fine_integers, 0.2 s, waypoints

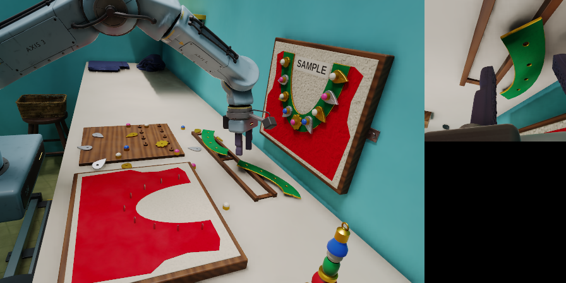R 701 -119 71, 5 -20 -98, 80 60 -9, 51. Base. Camera 371 -696 385, 36 84 -41, 93 -36 8
70090,-11907,7066,13301,26880,-2443,5100,0,0,0

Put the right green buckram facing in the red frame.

71776,-12575,5663,10866,27984,-2739,5099,0,1,0
